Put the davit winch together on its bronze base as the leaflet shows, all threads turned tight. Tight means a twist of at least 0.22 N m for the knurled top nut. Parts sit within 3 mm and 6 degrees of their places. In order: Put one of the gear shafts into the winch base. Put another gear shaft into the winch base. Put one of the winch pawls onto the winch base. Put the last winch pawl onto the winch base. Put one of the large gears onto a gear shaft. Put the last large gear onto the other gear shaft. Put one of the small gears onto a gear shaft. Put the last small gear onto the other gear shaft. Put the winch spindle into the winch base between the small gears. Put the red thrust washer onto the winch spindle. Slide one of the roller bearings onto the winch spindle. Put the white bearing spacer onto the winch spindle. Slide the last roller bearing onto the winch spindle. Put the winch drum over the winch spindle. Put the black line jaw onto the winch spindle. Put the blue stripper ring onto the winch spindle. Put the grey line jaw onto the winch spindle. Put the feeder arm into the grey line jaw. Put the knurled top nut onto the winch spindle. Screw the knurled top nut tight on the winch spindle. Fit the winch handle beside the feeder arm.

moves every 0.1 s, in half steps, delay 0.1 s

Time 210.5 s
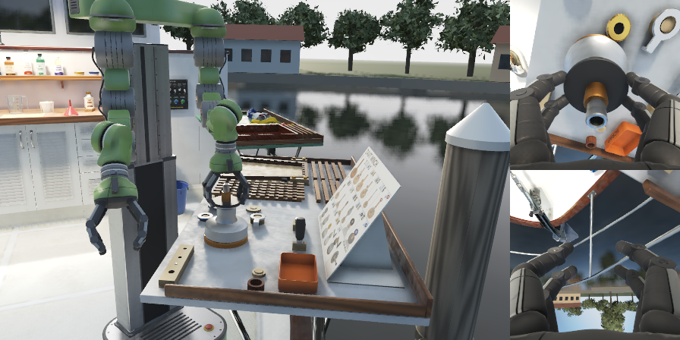C517 R428597442520579442595500532054t518465646i518535647m482535647r482465647e395568550 L479603529500600500594500533077t519548647i518455647m482454646r482548647e463549605

Lt500501500i500499500m500499500r500501500
Lt500502500i500499500m500499500r500502500
Lt500502500i500498500m500499500r500502500
Lt500506500i500493500m500493500r500505500
Li500492500m500492500r500505500
Lt500503500i500494500r500503500
Li500498500m500498500
hold
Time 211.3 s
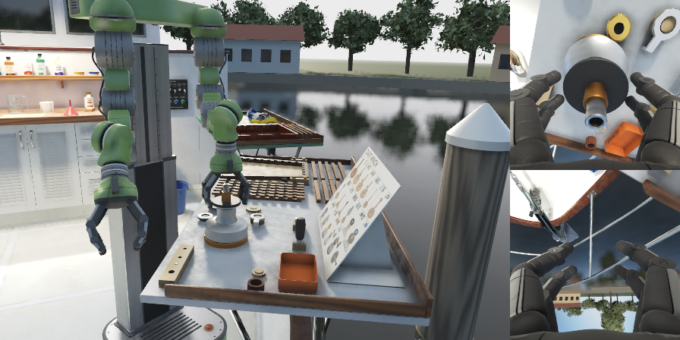C517 R428597442520579442595500532054t518465646i518535647m482535647r482465647e395568550 L479603529500600500594500533091t519553647i518447647m482446647r482553647e463549605

hold
L499494504t499495500i500502500m500503500r500497500
L493474513t499490500i500508500m500509500r500492500
L486458528t500488500i500512500m500512500r500488500
L468466559i500512500m500512500r500488500
L452490590502502500500t500495500i500505500m500505500r500495500e476510579
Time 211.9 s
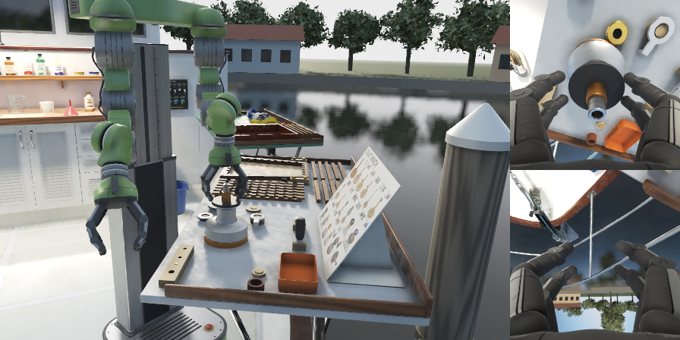C517 R428597442520579442595500532054t518465646i518535647m482535647r482465647e395568550 L477597533500600499594500533072t518543647i518455647m482455646r482545647e462548607

L445516605t500497500i500505500m500505500r500495500
L447536604t500504500i500504500m500504500r500496500
L452562590502502500500t500498500i500513499m500512499r500488499
L461582576i500502500m500502500r500498500
L467590563t500492499i500508499m500508499r500492499
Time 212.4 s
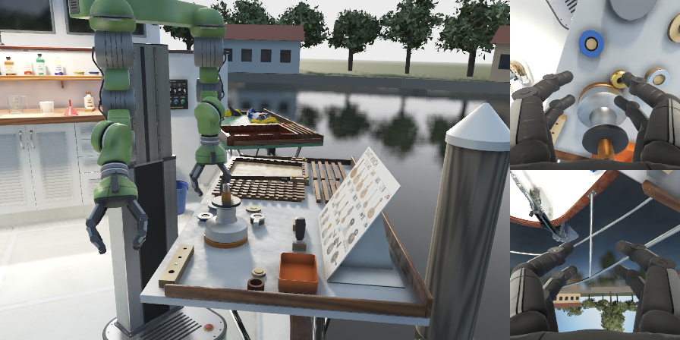C517 R428596442520579442595500532054t518465646i518535647m482535647r482465647e395568550 L463608558501600500595499532057t519540647i518467646m482467646r482533646e455558634

L474586552t500498499i500496500m500496500r500504500
L483566535i500496500
L490544518m500495501
L497520507
L499506504
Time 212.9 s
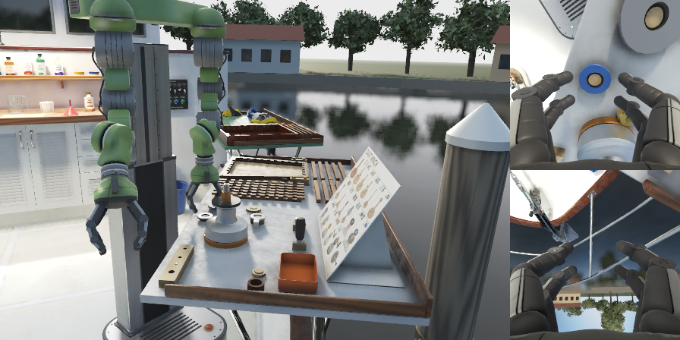C517 R428597442520579442595500532054t518465646i518535647m482535647r482465647e395568550 L459623566500600501595499532058t519537646i518463646m482463647r482537646e454564642

Lt500500501
hold
L499502504t500498500i500502500m500502499r500499500
L499516504498502500500t500496500i500506500m500506499r500494500
L499530504498502502500t500498500i500502500m500502500r500499500
L500532502
L502524502t500501500
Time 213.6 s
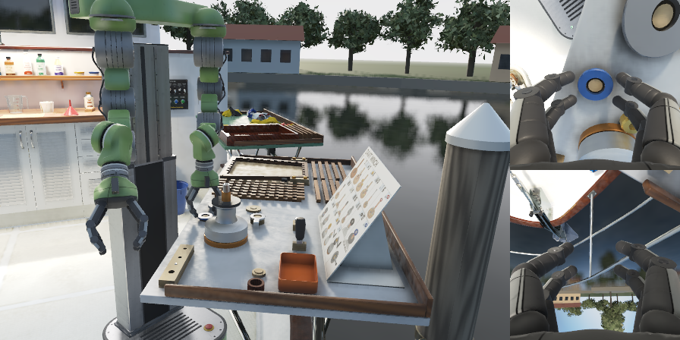C517 R428597442520579442595500532054t518465646i518535647m482535647r482465647e395568550 L459628566500600500595500531053t519535647i518466646m482466646r482534646e454565643

L502514502i500499500m500499500
hold
hold
Lt500497500i500503500m500503500r500498500
Lt500492500i500508500m500509500r500492500
Lt500488500i500512500m500512500r500488500
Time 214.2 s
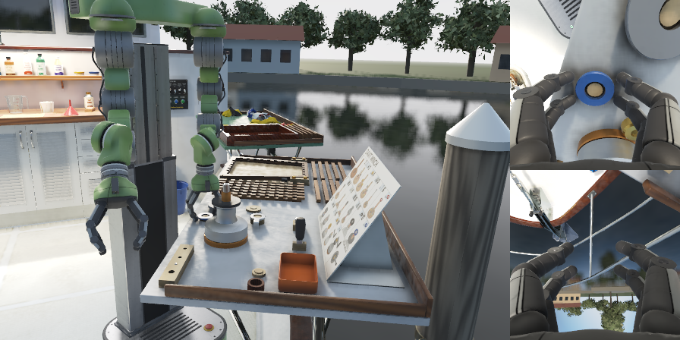C517 R428597442520579442595500532054t518465646i518535647m482535647r482465647e395568550 L459630566500600500595501531049t519533647i518467647m482467647r482534646e454566643

Lt500488500i500512500m500512500r500488500
Lt500498499i500503499m500503499r500497499
Lt500494497i500510496m500512496r500491497
Lt500487495i500519493m500521493r500483494
Lt500484495i500521493m500523492r500478493
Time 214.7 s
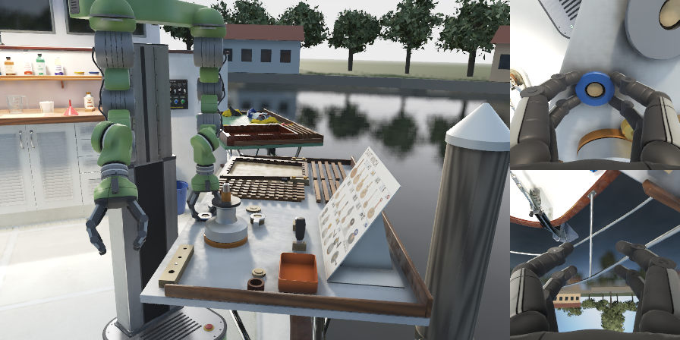C517 R428597442520579442595500532054t518465646i518535647m482535647r482465647e395568550 L459630566500600500595501531035t519526646i518475645m482474646r482527646e454566643

L500494502
L500464500i500519494
L503432496
L512412478
L522406460e506458448
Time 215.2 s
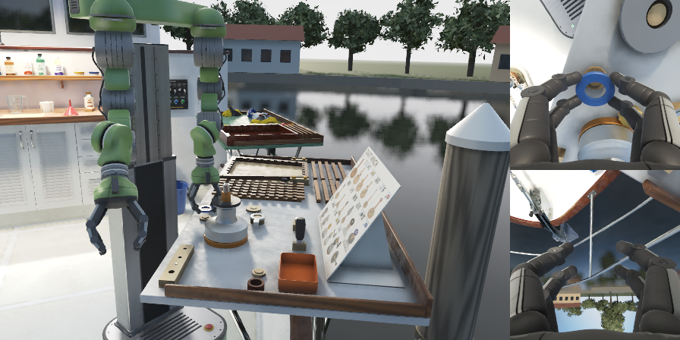C517 R428597442520579442595500532054t518465646i518535647m482535647r482465647e395568550 L460619564500600499595501531034t519526646i518476645m482474646r482526646e454563641

L529404447502498498500
L531406445
L531406445500498500500
L533406445
L534412439
